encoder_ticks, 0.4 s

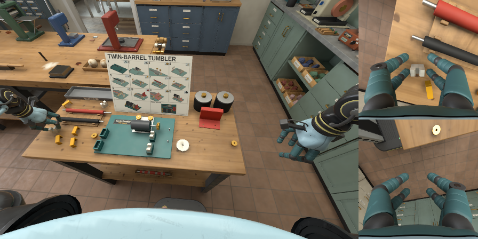R joints 91 96 -87 135 -88 92 -128, 326 -340 176, 0 0 -100, 98 -21 0, 35, tips 19 -26 131, 19 26 131, -19 26 131, -19 -26 131. L joints 55 78 -70 53 -85 63 -98, 433 666 38, 17 6 -98, 33 -95 0, 35, tips 18 26 131, 19 -26 131, -19 -26 131, -19 26 131. Torso joints 772. Base. Camera 125 6 583, 58 4 -81, 8 -100 0
3080,3138,1055,3585,1050,3098,588,35,19,-26,131,19,26,131,-19,26,131,-19,-26,131,2670,2930,1249,2649,1080,2770,933,35,18,26,131,19,-26,131,-19,-26,131,-19,26,131,772,0,0,2048

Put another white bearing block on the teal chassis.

3080,3138,1055,3585,1050,3098,588,35,19,-25,131,19,26,131,-19,26,131,-19,-26,131,2670,2930,1249,2650,1080,2770,934,22,18,19,131,19,-19,131,-19,-20,131,-19,20,131,772,0,0,2048
